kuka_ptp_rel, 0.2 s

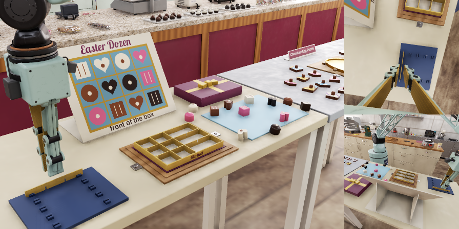R joints 28 51 70 0 60 150, 874 -455 68, 0 0 -100, -3 100 0, 16. Torso joints 41. Base. Camera 1097 243 503, -57 -71 -42, -78 63 0

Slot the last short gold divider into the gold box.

PTP_REL {A1 0.00, A2 0.39, A3 0.35, A4 0.00, A5 -0.74, A6 0.00}
